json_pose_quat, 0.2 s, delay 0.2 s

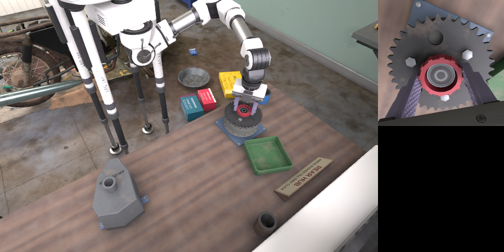R 688 161 104, 0 0 -100, 89 46 0, 56. Base. Camera 1015 -418 740, -49 43 -76, 66 75 0
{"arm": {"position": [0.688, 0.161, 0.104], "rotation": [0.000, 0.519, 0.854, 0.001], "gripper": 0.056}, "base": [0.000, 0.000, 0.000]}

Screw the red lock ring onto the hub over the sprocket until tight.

{"arm": {"position": [0.688, 0.162, 0.104], "rotation": [0.000, 0.553, 0.833, 0.001], "gripper": 0.047}}
